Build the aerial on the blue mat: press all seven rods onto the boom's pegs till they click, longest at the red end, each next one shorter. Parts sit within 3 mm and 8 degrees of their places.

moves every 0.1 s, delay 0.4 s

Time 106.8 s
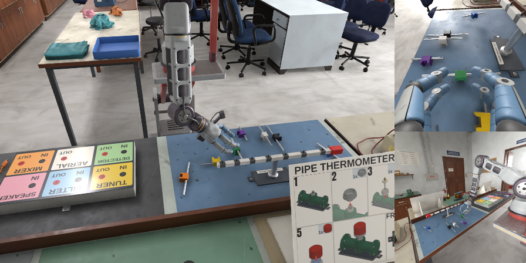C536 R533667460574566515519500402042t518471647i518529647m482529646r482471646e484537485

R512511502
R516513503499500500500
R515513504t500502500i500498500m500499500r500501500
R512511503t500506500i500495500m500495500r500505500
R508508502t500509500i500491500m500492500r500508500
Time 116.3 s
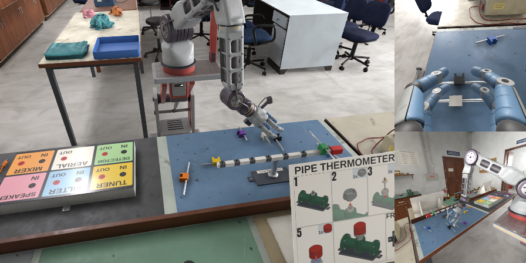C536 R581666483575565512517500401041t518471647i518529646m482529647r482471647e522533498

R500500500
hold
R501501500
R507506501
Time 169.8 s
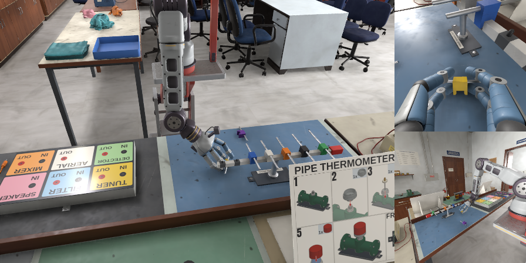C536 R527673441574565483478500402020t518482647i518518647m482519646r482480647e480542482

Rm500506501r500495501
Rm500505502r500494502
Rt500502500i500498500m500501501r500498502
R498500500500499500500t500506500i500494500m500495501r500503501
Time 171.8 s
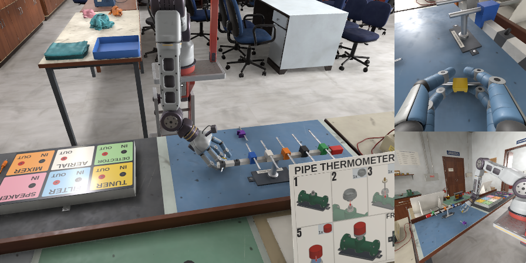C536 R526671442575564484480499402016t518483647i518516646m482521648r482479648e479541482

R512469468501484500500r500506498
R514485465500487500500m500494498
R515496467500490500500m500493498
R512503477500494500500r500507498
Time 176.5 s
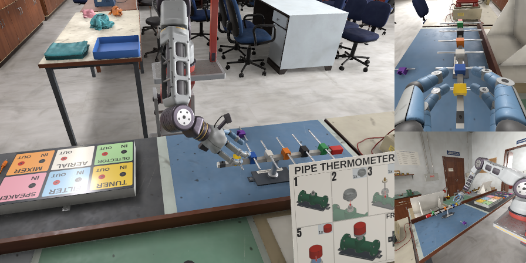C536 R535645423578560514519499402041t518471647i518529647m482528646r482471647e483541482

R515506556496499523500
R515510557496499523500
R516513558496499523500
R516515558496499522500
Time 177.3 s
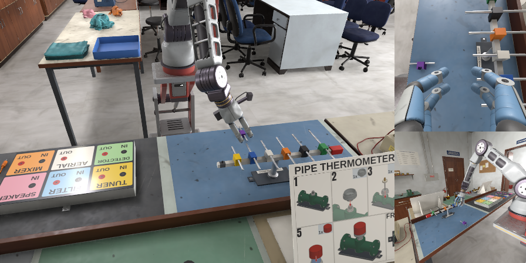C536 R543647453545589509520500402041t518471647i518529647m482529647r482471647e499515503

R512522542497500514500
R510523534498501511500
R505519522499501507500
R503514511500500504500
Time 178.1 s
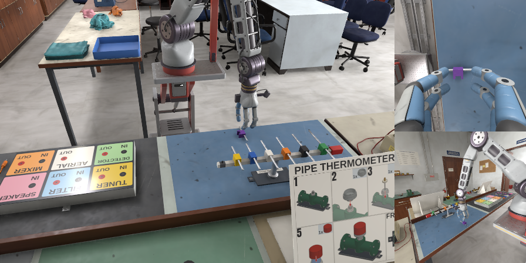C536 R553663491501600500520499402041t518471647i518529647m482529647r482471647e527513521

hold
hold
R500509500
R500518501
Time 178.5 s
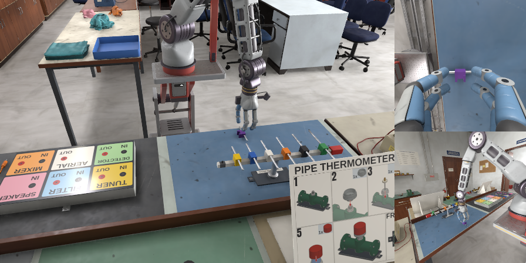C536 R553666492500600500520500402041t518471647i518529647m482529647r482471647e529515520

R501522501
R501519500t500502500i500498500m500498500r500502500
R500516500t500506500i500494500m500494500r500506500
R499511500i500491500m500491500r500509500
R500506500t500506500i500495500m500494500r500506500
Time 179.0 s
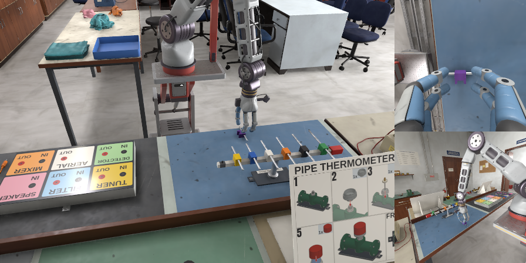C536 R553669492500600500520500402041t518471647i518529647m482529647r482471647e531518518

Rt500506500i500495500m500494500r500506500
R500501500t500503499i500496499m500496499r500504499
Rt500507497i500488496m500488496r500512496
Rt500512495i500481493m500480492r500520492
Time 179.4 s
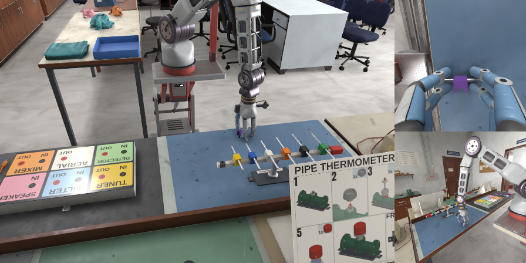C536 R553676493500600500520500402032t518476647i518524647m482525647r482476647e534523515

Rt500514494i500479490m500476489r500524489
Ri500485494m500476490r500524490
Rt500491505i500513506m500499501r500501501
Rt500490505
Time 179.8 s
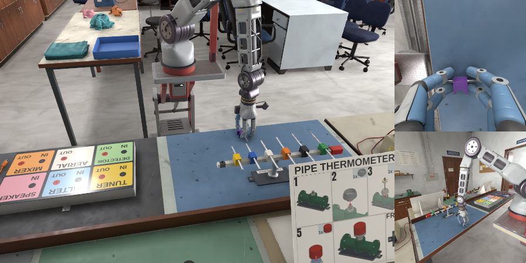C536 R553677492500600500520500402019t518482646i518518646m482520647r482480647e534524514

R500498498500501499500m500498501r500502501
R500496496500501498500
R500494489500500496500m500496499r500504499
R501492483501500493500m500495499
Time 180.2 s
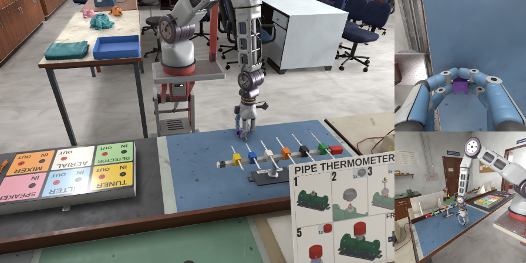C536 R553677492500600500520500402000t518490643i518505641m482520646r482481646e534524514

R501492478502500491500i500501500m500495498r500505498
R501492476503500489500m500494498r500505498
R502493475503500486500r500506498
R503494473504501483500m500494498
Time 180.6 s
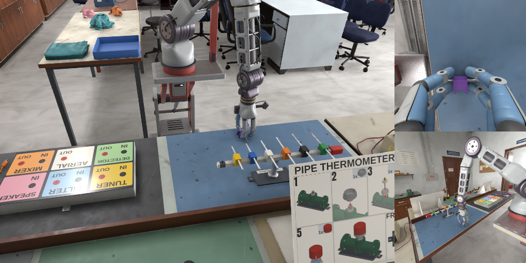C536 R553675490503600500520500402019t518482647i518517647m482521648r482479648e532522513

R503495472505501479500
R503495471506501474500m500493498r500507498
R502496475505501471500
R501498482505501471500r500508498
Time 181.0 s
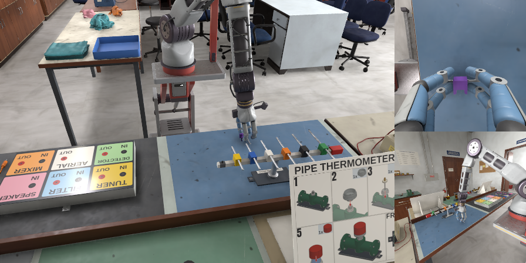C536 R554672481519598504519500402020t518482647i518518647m482520647r482480647e523522508

R500501490504501476500m500492497r500508497
R498504496503500482500
R498504500502500489500r500509497
R498504500501500495500m500491497
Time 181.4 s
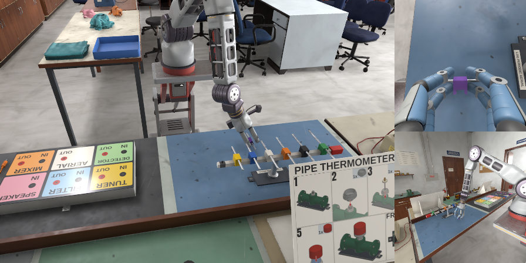C536 R556670469551585510518501402020t518482647i518518647m482520647r482480647e511528496

hold
Rr500510497
Rm500490497
hold
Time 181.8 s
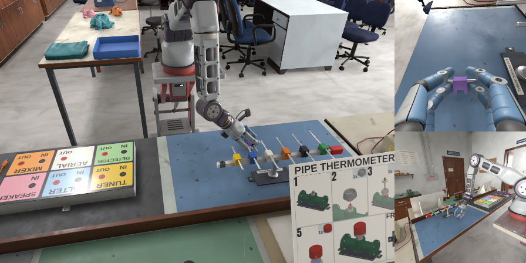C536 R556670467572568513517500401020t518482647i518518647m482520647r482480647e503537488

Rr500511497
R498503500
R496507500m500489497
R493508499r500512497
R492507499i500501500r500511497
R492505498t500496500i500504500m500493497r500507497
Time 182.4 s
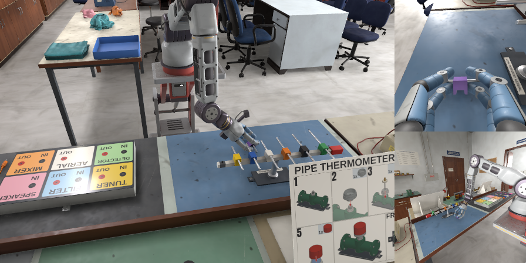C536 R555671467573567513517500402020t518482647i518518647m482520647r482480647e502538487

R495504499t500492500i500508500m500497497r500503497
Rt500490500i500510500m500502497r500499497
R500501500m500503498r500497498
Rm500505499r500496499
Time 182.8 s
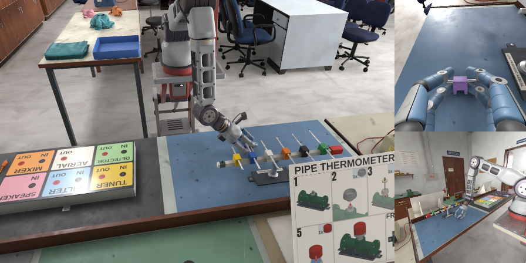C536 R553673467573567513517500402020t518482647i518518647m482520647r482480647e501540485

Rm500505501r500495500
Rm500506502r500494502
Rt500501500i500499500m500503502r500497502
R499499500500500499500t500505500i500496500m500498501r500502502
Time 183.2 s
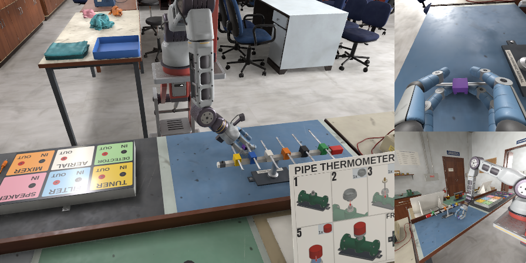C536 R552674466573567513517500402039t518472647i518527647m482522645r482479645e500541485

R497499500500500498500t500508500i500492500m500493501r500507501
R496499500500500498500t500506500i500495500m500495500r500505500
Rt500506500i500495500m500495500r500506500
Rt500504500i500495500m500495500r500504500
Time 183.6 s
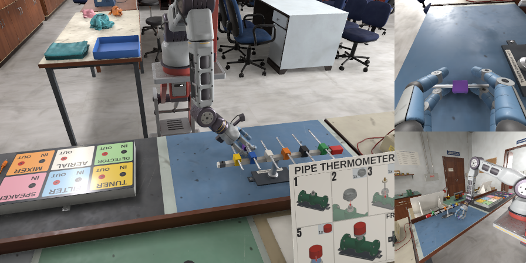C536 R552674466573567513517500402041t518471647i518529647m482528646r482473646e500541485

Rt500504498i500494498m500493498r500507498
Rt500509496i500487495m500486495r500514494
Rt500501500i500499500m500497499r500503499
Rt500498502m500497500
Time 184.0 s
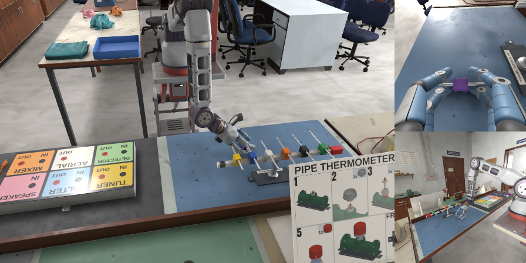C536 R551674466574566513517499402027t518479647i518523647m482522647r482478647e499541484

hold
R500497499t500498501m500496500r500504500
R499494499m500495500
R492484496500501499500m500495499r500505499
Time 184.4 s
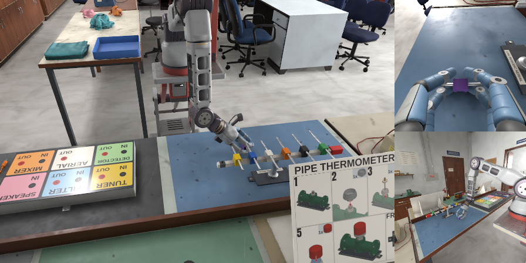C536 R551674466574566513517499402010t518486644i518513644m482520646r482480646e499541484

R484472492501503498500m500494499
R477462485501503497500m500494498r500506498
R473457479502503497500
R471457472502503497500m500493497r500507498
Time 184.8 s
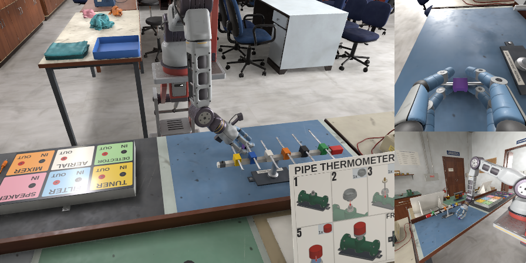C536 R550673466574566513517500402019t518482647i518518646m482521648r482479647e498540485

R473460466
R475466459500499499500
R477472455499498500500m500493498r500508498
R480481450499497501500m500492498
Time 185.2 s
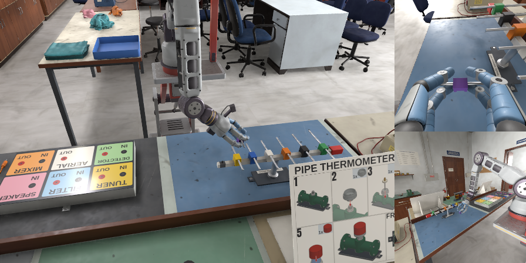C536 R542658460577563511513500401020t518482647i518518646m482520648r482480647e489531489

R482488448499497503500
R485498452499498503500r500509497
R488506460498499503500m500491497
R492511472
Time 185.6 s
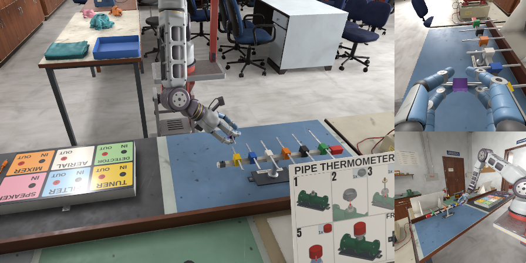C536 R530643444578562511513501401020t518482647i518518646m482520647r482480647e481526491

R496510485500500501500r500510497
R498507495m500490497
R500504499
Rr500511496
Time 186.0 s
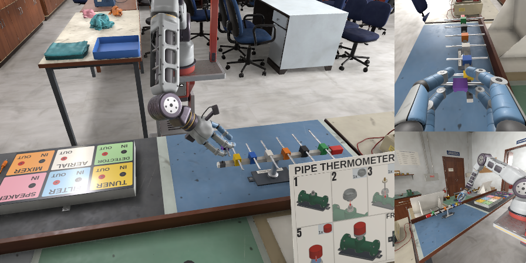C536 R523642425575565513517500401020t518482647i518518646m482520647r482480647e478535486

Rm500489496
R500500500
Rr500511496
Rm500488496
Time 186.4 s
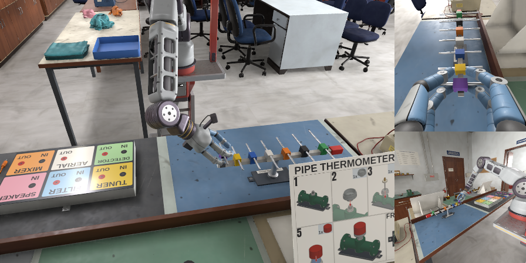C536 R522645421574566513517500401020t518482647i518518646m482520647r482480647e477540483

R499502500500499498500r500512496
R498506500500499495500
R498509500
R499509500500500498500m500487496r500513496
R500509500
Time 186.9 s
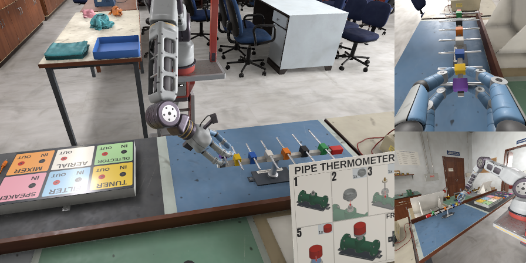C536 R522645421574566513517500401020t518482647i518518646m482520647r482480647e477540483

R500509500t500499500
R500506500t500496500i500504500m500491496r500509496
R500505500t500492500i500508501m500495497r500504497
Rt500490500i500510500m500500497r500500497
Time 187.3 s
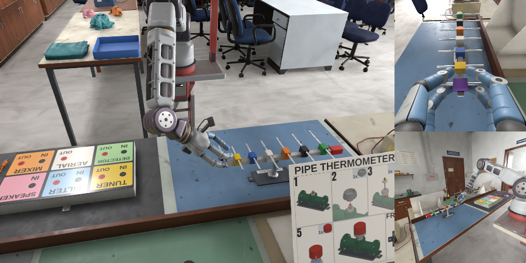C536 R522648421577562514518499402020t518482647i518518646m482520647r482480647e476543481

Ri500508500m500501497r500498497
Rm500503499r500497499
Rm500504500r500496500
Rm500505501r500495501
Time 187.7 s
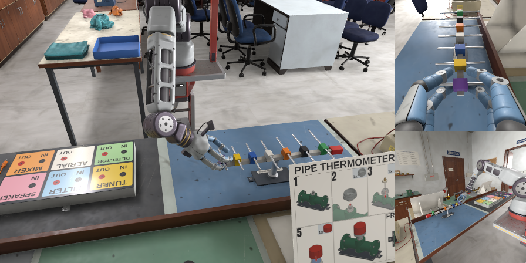C536 R522651421577562514518499402027t518478647i518521646m482520646r482480646e476545480

Rm500506502r500494502
R499499499
R494496498
R491492498
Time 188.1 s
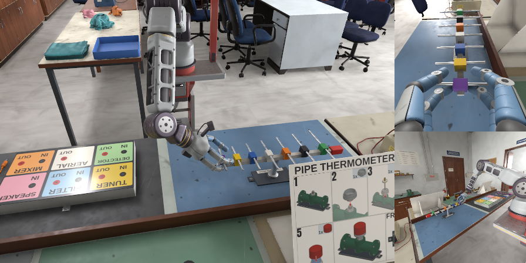C536 R522651421577562514518499402041t518471647i518529647m482523644r482477644e476545480

R493487499
R499485500
R506486501
R511491502
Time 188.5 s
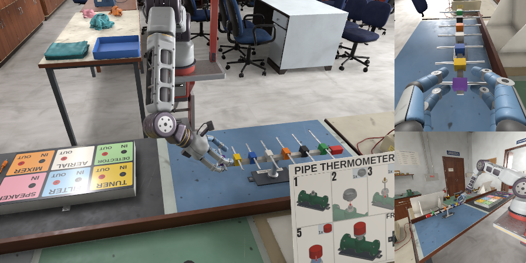C536 R521650421577562514518499402042t518471647i518529647m482528646r482472646e475545480

R509499502
R505505501
R502509501
R501510500
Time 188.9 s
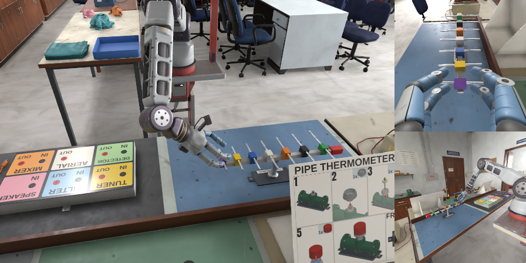C536 R520645421577562513518499402042t518471647i518529647m482528646r482471646e475542482

R500512500
R500513501m500501501r500500501
hold
Rm500502502
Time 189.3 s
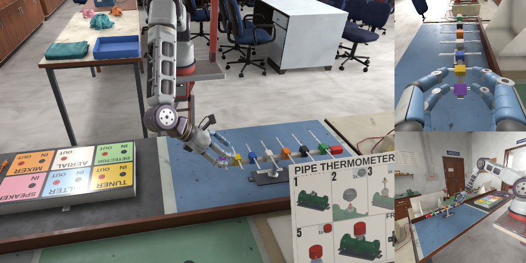C536 R523645421577562513518499402042t518471647i518529647m482528646r482471646e476541482

hold
Rm500503502r500501502
R500510501
R500503501
R499493503500501500500t500498499i500502500m500506501r500498501
R498483509500507501500t500494500i500506500m500510501r500493501
R497473515500513502500t500491500i500509500m500511500r500490500
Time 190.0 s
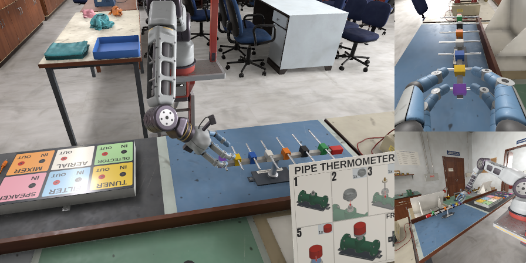C536 R523645421578562513518499402042t518471647i518529647m482528646r482471646e476542482

R497468522500519503500t500489500i500511500m500510499r500489499
R496466528500523504500t500489500i500512500m500509499r500489499
R494465533501525504500t500489500i500512500m500510499r500489499
R493468535501526504500t500489500i500512500m500511500r500488500
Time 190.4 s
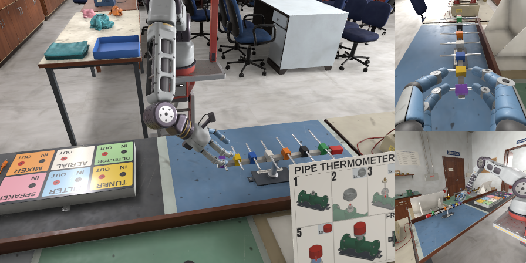C536 R522642422578562511514499401046t518469646i518531647m482533647r482469648e476537484

R493472535502526505500t500489500i500512500m500511500r500488500
R494477534502524504500t500489500i500512500m500511500r500488500
R495484528502518503500t500489500i500512500m500511500r500488500
R495490522501511502500t500489500i500511500m500512500r500488500
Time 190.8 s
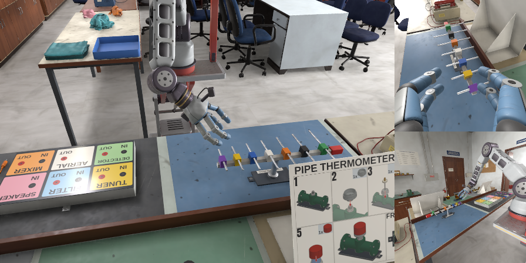C536 R521628432574566487483499401072t518455647i518544647m482544647r482456647e476514502

R497495512501505501500t500489500i500511500m500512500r500489500
R499498506t500491500i500511499m500512499r500489499
Rt500492500i500509500r500492500
Ri500505500m500505500r500495500
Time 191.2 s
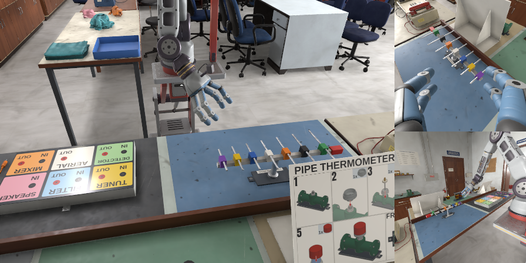C536 R518618445562570465451500413101t518441647i518558647m482558647r482442647e479497523

hold
hold
hold
hold
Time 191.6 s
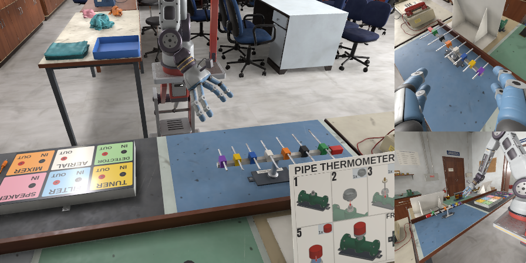C536 R517617449560571462447500415126t518429647i518572646m482572646r482428647e479495527

hold
hold
hold
hold
